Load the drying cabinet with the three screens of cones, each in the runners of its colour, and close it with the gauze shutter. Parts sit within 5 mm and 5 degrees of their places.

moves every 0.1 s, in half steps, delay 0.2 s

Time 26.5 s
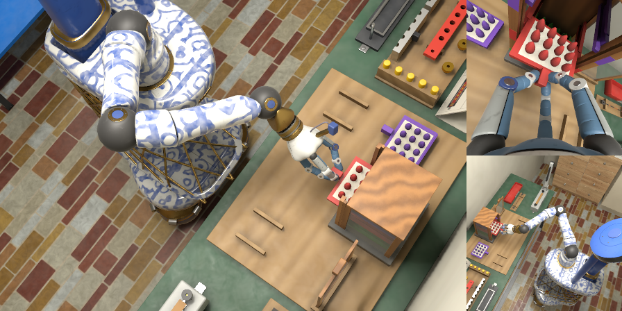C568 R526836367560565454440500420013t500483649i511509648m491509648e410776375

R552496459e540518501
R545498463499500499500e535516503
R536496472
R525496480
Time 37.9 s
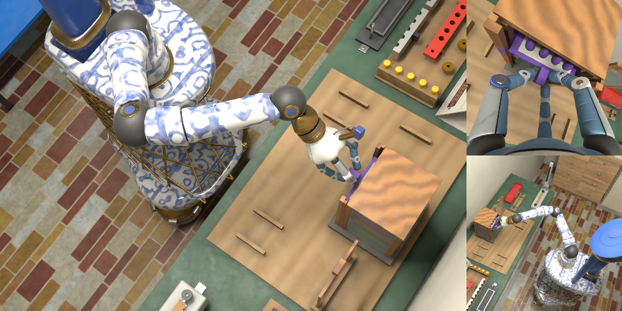C568 R533821362552577463441501419025t500474648i514510647m485511647e418775377

Rt500500501i499498499m502497500
Rt500504500
hold
Rt500502499
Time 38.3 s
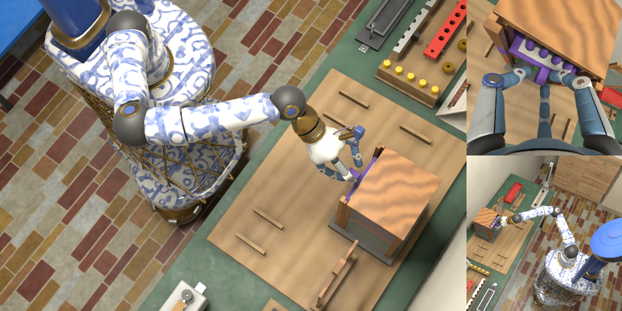C568 R533821362552577463441501419029t500468647i514509647m485510647e418775377

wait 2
R489502500497500497500
R477506499493500493500
R471512508488500484500
R473518517482500478500
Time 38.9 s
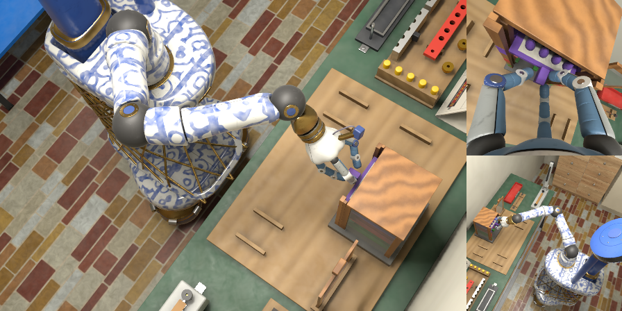C568 R532822362553576462441501419026t500471646i514509646m485509647e417775377

R478520526482500478500e462518489
R489518529485498481500
R513510520491498487500
R537502507
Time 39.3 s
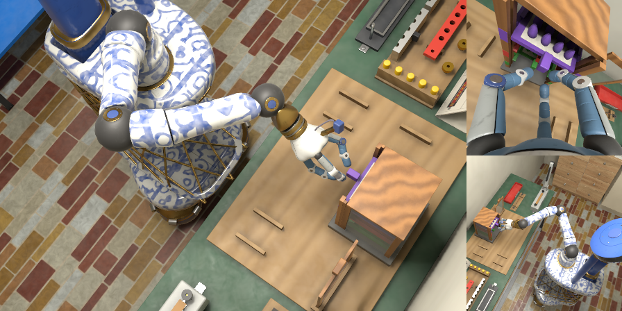C568 R527824365562563454441500419026t500471646i514509646m485509647e408776375

R547500489
R545500475i501500500
R532498476
R520498484e517510501
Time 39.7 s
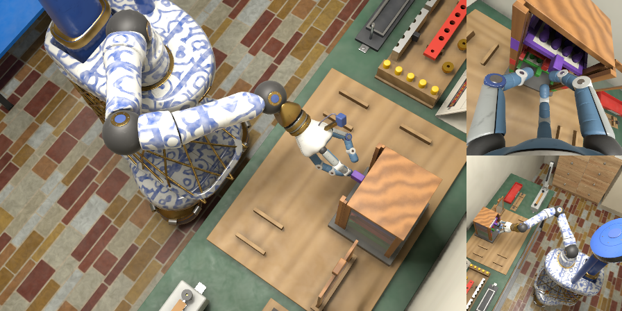C568 R533825366566558452441500419026t500471646i514509646m485509647e413779375

R509498492i501500501
Ri502500501
Ri501500501
R500500500
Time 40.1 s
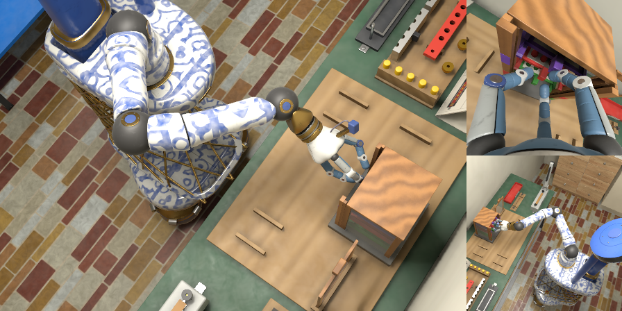C568 R538825363566558452441500419026t500471646i514509646m485509647e417780375

hold
hold
R488492508504504496500t500505500i505503499m495502500
R475486518509510492500t500499500i510506499m489506500
R461476520516514488500t500493500i515509500m485508500
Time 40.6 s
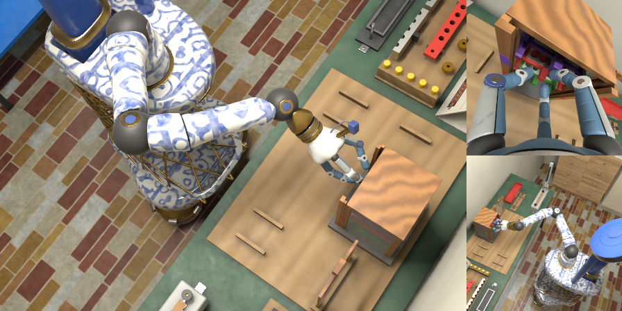C568 R538825363566558452441501419027t500471646i516509647m485509647e417780375

R454472515520516487500t500488500i514508500m486508500
R455468496523518484500e452506493
R458468476523520481500i505503500e455514493
R462470462523522481500e454514494
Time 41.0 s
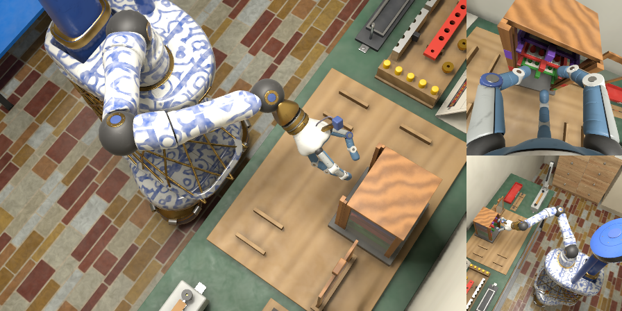C568 R529820366567557452434516427053t500465647i530517647m471517647e410779374

R463468458525520482500e455514496
R463468458525520482500e459514497
R465470456523520481500e460514499
R468472456523520481500e466514499
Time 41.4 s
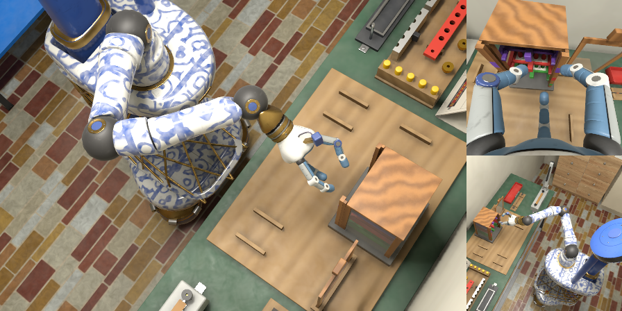C568 R521813358567557452427538443059t500462646i533519647m468519647e400782373

R470472454523520481500e472516499
R475474452523522481500e477514499
R478476450522522482500e485516498
R482480448522520482500
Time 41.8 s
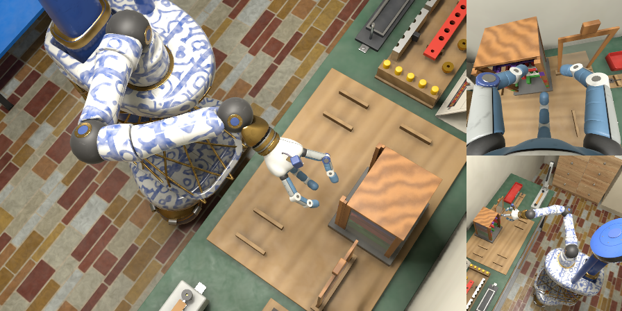C568 R514807348568556452427557462059t500462646i533519647m468519647e392785373

R485482446523520481500
R489482444523520481500
R491482443523520481500
R493484443523520481500
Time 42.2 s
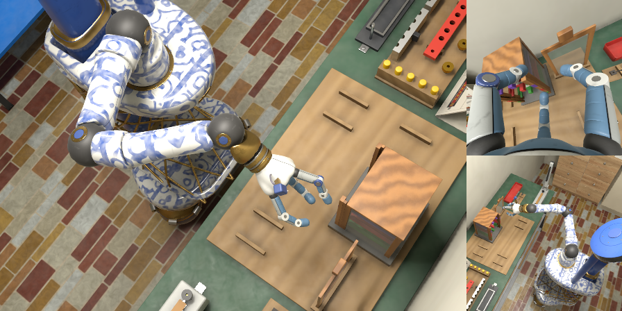C568 R511803337568556452431571485059t500462646i533519647m468519647e389788372

R495488442522522482500e514520495
R502494443522522482500e524520494
R510498444523520481500
R523508448520520481500
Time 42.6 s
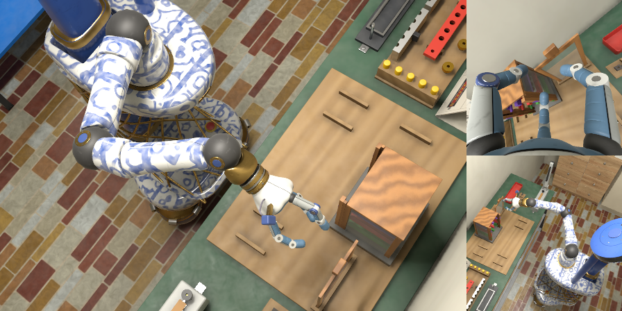C568 R509800324567555451440580509059t500462646i533519647m468519647e391791371

R531518454518518484500
R528518468513514488500
R518512481507508493500
R510506490503504497500
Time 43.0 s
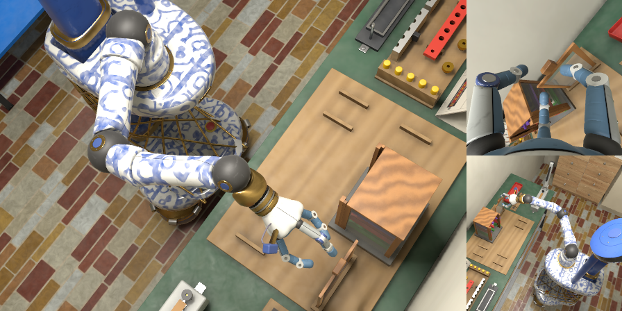C568 R515803314568555451453584529059t500462646i533519647m468519647e398795370

R506502497501502499500
R503500500
R500498500
hold
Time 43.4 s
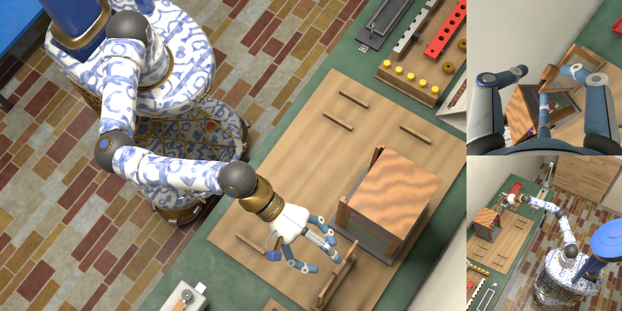C568 R517804312567555450456584533059t500462646i533519647m468519647e402796370

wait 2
R515510489
R528520480503500500500
R529524478
R522518482
R513510491
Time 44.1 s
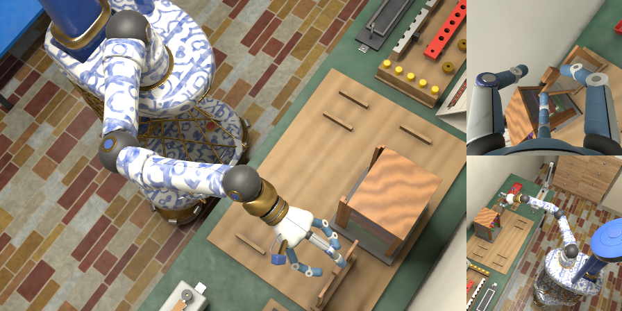C568 R520806310567555451456583533059t500462646i533519647m468519647e405796370

hold
hold
hold
Ri492496502m507496502
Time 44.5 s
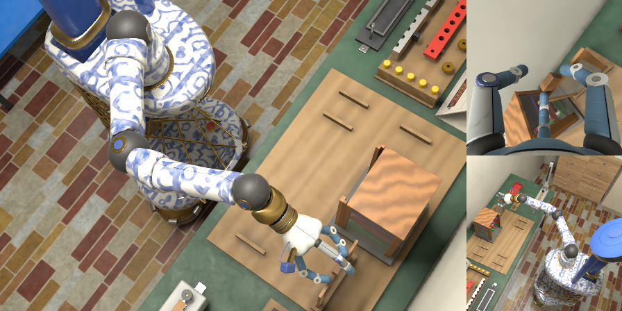C568 R523809307567556451456583534059t500462646i533519647m468519647e409797370

Ri493496502
Ri492496502m507496502
Ri490494500m510494500
Ri489494499m511494499
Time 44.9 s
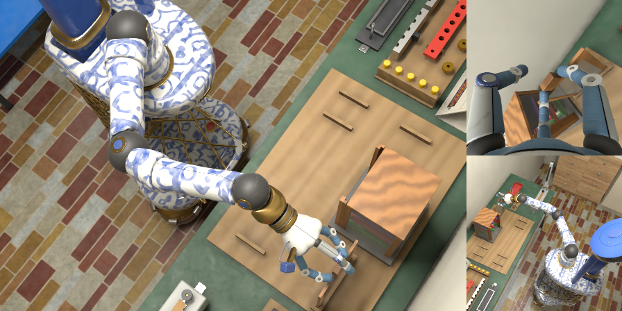C568 R523809307567556451456583534052t500462646i528516649m472516648e409797370

Ri488493498m512493498
Ri487494496m513494497
Ri487496496m512496496
Ri488498496m512498496
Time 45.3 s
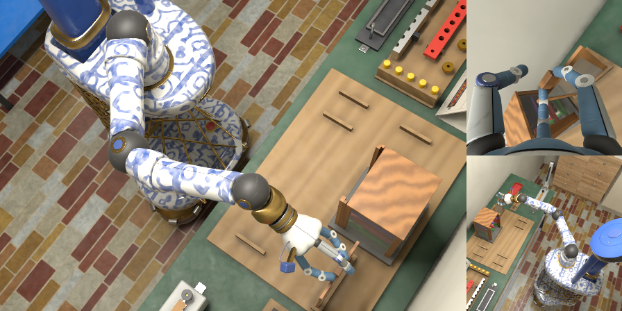C568 R523809307567556451456583534044t500462646i524510650m476510650e409797370

Rm512499497
hold
hold
R496480504499500499500
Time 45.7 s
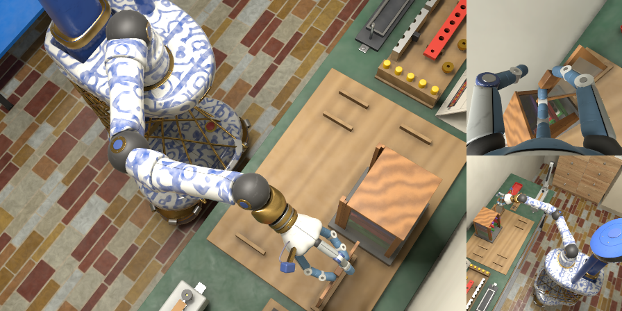C568 R523809307567556451456583534043t500462646i523510650m476510650e409797370

R493456510e496486501
R492428512497500500500e501470504
R497410508e511454509
R500398506e521442513
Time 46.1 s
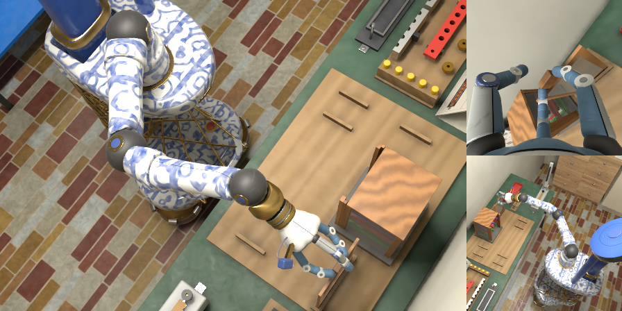C568 R522801309568555451456584533044t500462646i523510649m476511650e409794371

R501392507e529440517
R498390507
R495390510
R490390515
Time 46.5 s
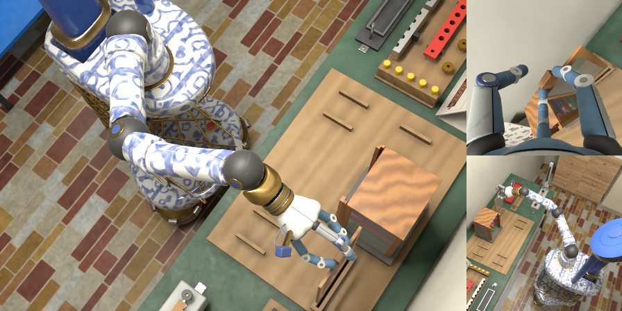C568 R522778310568555451456584532044t500462646i523510649m476511650e414781374

R485390519
R481390523
R482396533
R501424559
